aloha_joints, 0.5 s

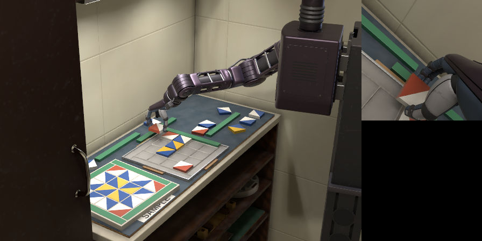R joints 42 34 -58 93 18 -74 65, 556 -150 64, 1 -1 -100, 97 -23 2, 43, tips 13 10 105, 20 65 105, 6 65 105, -8 34 48, -18 34 43. Torso joints 749. Base. Camera -79 1511 933, 28 -86 -43, -95 -32 1
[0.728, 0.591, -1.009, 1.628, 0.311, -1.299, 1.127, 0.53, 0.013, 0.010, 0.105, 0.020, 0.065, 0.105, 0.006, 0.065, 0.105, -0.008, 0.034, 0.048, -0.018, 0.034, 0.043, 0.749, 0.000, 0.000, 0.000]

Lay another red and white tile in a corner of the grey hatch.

[0.882, 0.319, -1.271, 1.483, 0.275, -1.406, 1.378, 0.35, 0.014, 0.031, 0.101, 0.020, 0.055, 0.103, 0.004, 0.054, 0.102, -0.009, 0.035, 0.047, -0.018, 0.035, 0.042, 0.750, 0.000, 0.000, 0.000]
